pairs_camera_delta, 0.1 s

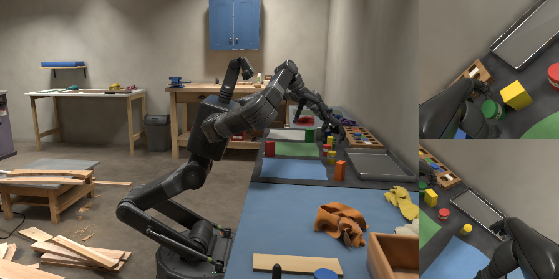R 407 -79 1426, 1 97 24, 99 3 -16, 96, tips 15 -12 123, 21 106 124, 4 106 125, -13 107 122, -28 104 102. L 597 2 1728, 2 97 23, -94 -6 33, 59, tips 15 -10 124, 24 -84 125, 6 -84 125, -10 -40 66, -21 -39 60. Base. Camera 459, -2 -97 -24

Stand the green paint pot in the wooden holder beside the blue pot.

R: position x=+0 y=+0 z=+0 | L: position x=+0 y=+0 z=+0 rotation rx=+0.1 ry=-0.1 rz=+0.1 grip=-10 thumb thumb_x=+0 thumb_y=-5 thumb_z=+0 index index_x=+0 index_y=+5 index_z=+0 middle middle_x=+0 middle_y=+5 middle_z=+0 ring ring_x=+0 ring_y=+0 ring_z=+0 little little_x=+0 little_y=+0 little_z=+0
